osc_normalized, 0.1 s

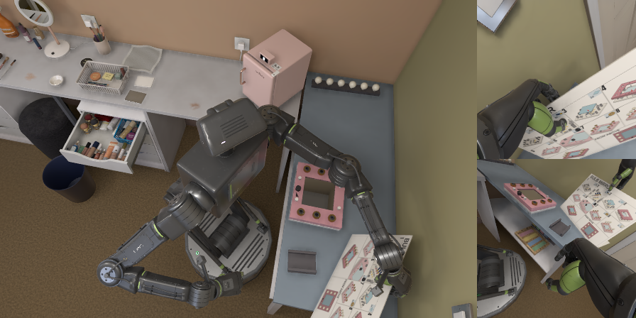R 237 -245 119, -18 20 -96, 65 76 3, 26, tips 15 18 124, 15 75 126, 6 43 74, -10 40 66, -21 39 59. L 677 38 249, -13 0 -99, -98 -12 13, 40, tips 15 -19 124, 24 -74 125, 6 -75 125, -10 -40 66, -21 -39 59. Base. Camera 406 -414 1441, -31 38 -87, 78 62 0

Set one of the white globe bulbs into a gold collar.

[0.000, 0.000, 0.000, 0.000, 0.000, 0.000, 0.45, 0.000, 0.000, 0.000, 0.000, 0.000, 0.000, 0.000, 0.000, 0.000, 0.000, 0.000, 0.000, 0.000, 0.000, 0.000, 0.015, 0.005, 0.017, -0.001, -0.018, 0.000, 0.15, 0.000, 0.000, 0.000, 0.000, 0.000, 0.000, 0.000, 0.000, 0.000, 0.000, 0.000, 0.000, 0.000, 0.000, 0.000, 0.000, 0.000, 0.000]
